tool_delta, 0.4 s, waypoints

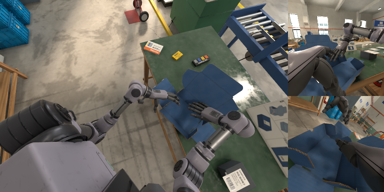R 355 704 121, 0 100 0, -65 0 76, 29, tips 56 104 74, 30 143 97, 5 153 102, -20 144 97, -44 122 85. L 135 639 175, 45 72 -53, -89 37 -26, 96, tips 15 24 117, 27 -119 117, 5 -119 118, -17 -119 113, -42 -111 97. Base. Camera 1597, 0 93 36, 100 0 0

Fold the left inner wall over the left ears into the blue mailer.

R500499500i500500500m500500501r500500500l500500500 L501500501t500502499i500500500m500499500r500500500l499497497 B495495461
